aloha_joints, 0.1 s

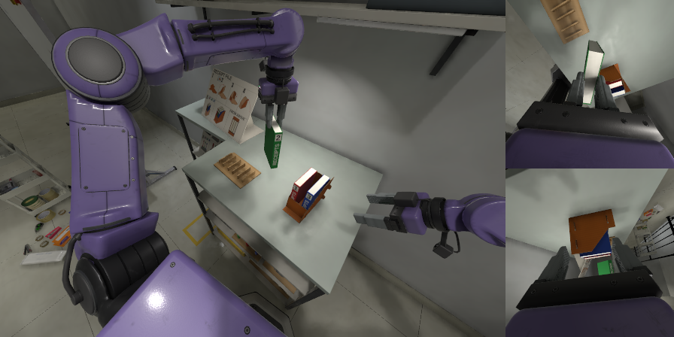R joints 109 61 73 114 -44 -54 -20, 494 -101 972, 17 68 -71, -97 24 1, 80. L joints 147 27 39 78 -5 -108 -76, 541 230 1113, 0 0 -100, 68 -74 0, 23. Torso joints 680. Base. Camera 118 42 1395, 58 36 -73, 53 -85 0
[2.569, 0.479, 0.679, 1.361, -0.094, -1.884, -1.328, 0.25, 1.894, 1.071, 1.278, 1.998, -0.766, -0.947, -0.353, 0.85, 0.680, 0.000, 0.000, 0.000]

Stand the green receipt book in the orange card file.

[2.503, 0.421, 0.837, 1.326, -0.089, -1.950, -1.596, 0.01, 1.893, 1.073, 1.278, 1.998, -0.765, -0.947, -0.355, 0.85, 0.680, 0.000, 0.000, 0.000]
